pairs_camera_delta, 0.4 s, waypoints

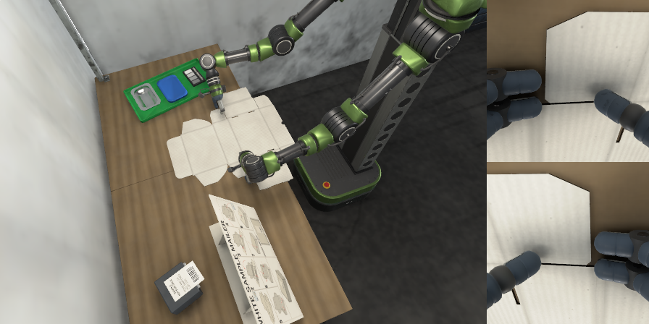R -113 -254 1456, 12 67 74, -32 -67 66, 39, tips 0 -29 129, 12 27 130, -12 27 130. L 14 40 1272, -3 34 94, -35 -88 31, 38, tips 0 28 129, 12 -27 130, -12 -27 130. Base. Camera 1114, -5 -52 -86

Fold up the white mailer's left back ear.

R: position x=+19 y=+1 z=-37 rotation rx=-0.4 ry=-4.2 rz=+2.5 grip=+6 thumb thumb_x=+0 thumb_y=-2 thumb_z=+0 index index_x=+0 index_y=+3 index_z=+1 middle middle_x=+0 middle_y=+7 middle_z=+3 | L: position x=+3 y=+0 z=+4 rotation rx=+0.3 ry=-0.1 rz=-0.1 grip=+4 thumb thumb_x=+0 thumb_y=+0 thumb_z=+0 index index_x=+0 index_y=-1 index_z=+1 middle middle_x=+0 middle_y=-7 middle_z=+4 | base forward=+0 left=+0 turn_left=+0.0
